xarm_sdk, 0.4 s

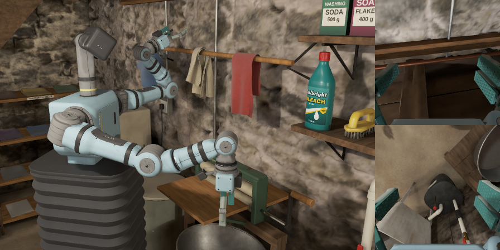R 552 -212 1097, 0 0 -100, 0 100 0, 120. L 245 490 1630, 53 74 42, -81 58 0, 120. Camera 638 -1181 1662, -20 94 -28, 98 20 0
right.set_servo_cartesian([552.4, -212.0, 1096.8, -179.9, 0.1, 180.0])
right.set_gripper_position(850)
left.set_servo_cartesian([245.2, 489.6, 1630.1, 0.1, 65.3, 54.4])
left.set_gripper_position(850)

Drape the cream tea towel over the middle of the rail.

finish()
